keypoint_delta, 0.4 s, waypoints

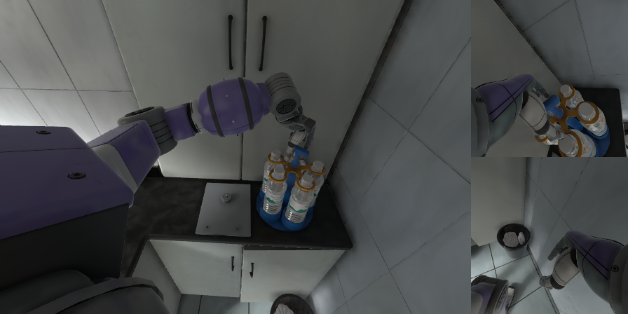R 248 841 -142, -28 96 5, 80 20 57, 25, tips 15 19 125, 15 75 126, 7 44 74, -10 40 66. L 186 357 448, -1 100 -1, -78 -2 -63, 52, tips 15 -1 125, 15 -92 126, 6 -43 74, -10 -40 66. Base. Head 40 40. Camera 1446, 0 64 76, 100 0 0

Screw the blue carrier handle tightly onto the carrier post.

R500499500504501503497499498t500500500i500500500m500500500r500500499 L493500460513501497495499503t500501500i500500500m500500500r500499499 B501500500
